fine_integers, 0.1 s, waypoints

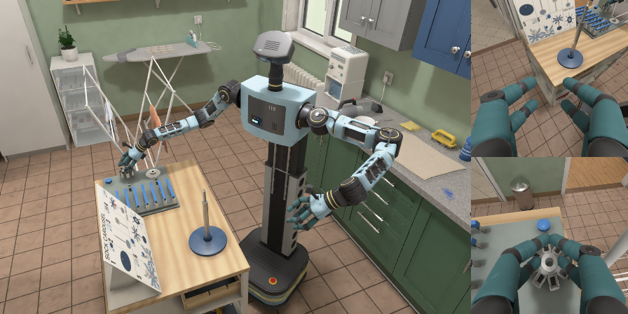R 484 -639 96, 58 -45 -68, -62 -79 0, 0, tips 19 -5 131, 19 7 131, -19 19 131, -19 -19 131. L 477 368 330, 38 -67 -64, -87 -49 0, 34, tips 18 25 131, 19 -25 131, -19 -25 131, -19 25 131. Base. Camera 1239 735 1155, -64 -52 -57, -63 78 -1
48362,-63898,9624,25198,-8713,10975,0,1877,-534,13102,1857,690,13127,-1857,1874,13102,-1857,-1927,13084,47717,36776,33031,21755,-12695,10115,3423,1828,2532,13058,1857,-2511,13116,-1857,-2471,13111,-1857,2481,13080,0,0,0

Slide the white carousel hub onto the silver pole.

47505,-59796,18081,25165,-8603,10922,0,1877,-135,12930,1857,189,12929,-1857,1443,12979,-1857,-1576,12972,47689,36804,33036,21787,-12771,10058,3518,1825,2532,13061,1857,-2529,13148,-1857,-2422,13096,-1857,2503,13084,-6,-66,6
